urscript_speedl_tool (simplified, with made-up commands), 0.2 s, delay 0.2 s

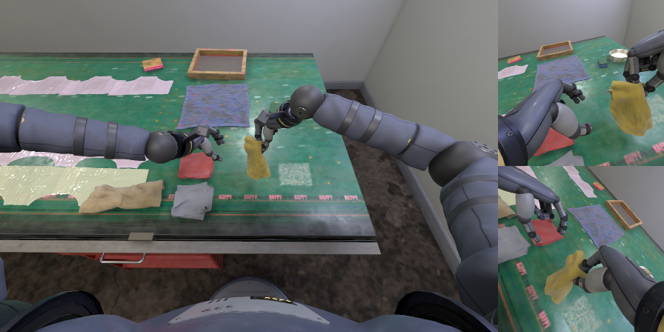R 41 487 418, -9 98 -18, -54 11 84, 0, tips 15 38 125, 26 50 126, 8 52 126, -10 43 56, -22 42 51. L -95 502 416, 49 87 9, 4 7 -100, 50, tips 15 -14 124, 23 -79 125, 6 -79 125, -10 -40 66, -21 -39 59. Base. Head 0 55. Camera 1498, 0 82 57, 100 0 0

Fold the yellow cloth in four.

right: speedl(in_tool([0.007, -0.005, -0.006, 0.19, -0.25, -0.38]), a=5)
right: rq_move(255)
right: set_thumb([0.000, 0.000, 0.000])
right: set_index([0.000, 0.000, 0.000])
right: set_middle([0.000, 0.000, 0.000])
right: set_ring([0.000, 0.000, 0.000])
right: set_little([0.000, 0.000, 0.000])
left: speedl(in_tool([-0.022, 0.003, -0.006, 0.00, 0.08, -0.01]), a=5)
left: rq_move(123)
left: set_thumb([0.000, 0.000, 0.000])
left: set_index([0.000, 0.000, 0.000])
left: set_middle([0.000, 0.000, 0.000])
left: set_ring([0.000, 0.000, 0.000])
left: set_little([0.000, 0.000, 0.000])
set_base([0.000, 0.000, 0.00])
set_head([0.00, 0.00])
